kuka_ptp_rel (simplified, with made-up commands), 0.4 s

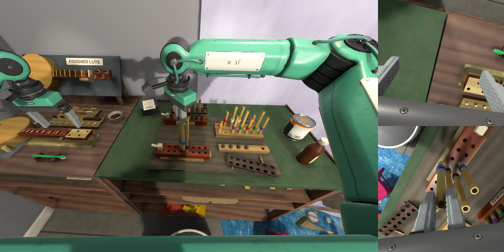R joints 110 16 -91 102 -71 90 -44, 491 30 1217, 0 -1 -100, 77 64 0, 14. L joints 102 79 -85 110 98 -105 32, 481 468 1200, 0 0 -100, 0 100 0, 110. Torso joints 728. Base. Camera 137 3 1523, 72 -1 -70, -1 -100 0

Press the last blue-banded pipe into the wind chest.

R: PTP_REL {A1 -3.20, A2 -2.49, A3 -3.20, A4 -4.37, A5 -3.79, A6 -2.72, A7 -4.97}
R: GRIP(0.0)
L: PTP_REL {A1 -0.06, A2 0.10, A3 -0.03, A4 0.09, A5 -0.04, A6 0.10, A7 -0.02}
SET_torso({t1 0.8})
